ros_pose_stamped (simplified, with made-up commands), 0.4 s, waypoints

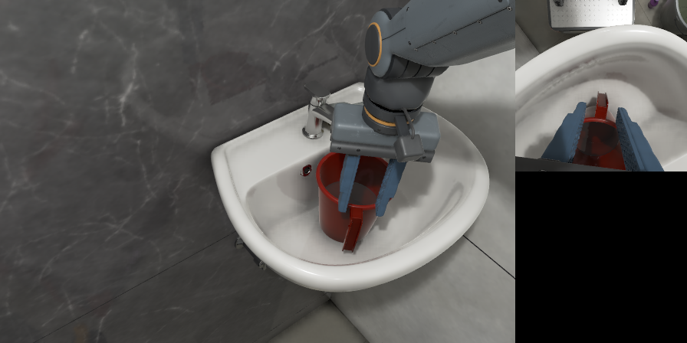R 545 51 969, 0 0 -100, 16 99 0, 43. Camera 72 251 1543, 68 -6 -73, -5 -100 4
pose: {position: {x: 0.5452, y: 0.0512, z: 0.9687}, orientation: {x: 0.082, y: 0.997, z: 0.002, w: 0.001}}
gripper: {position: 0.0434}

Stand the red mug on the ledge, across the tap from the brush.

pose: {position: {x: 0.5473, y: 0.0529, z: 0.8769}, orientation: {x: 0.087, y: 0.996, z: -0.001, w: 0.006}}
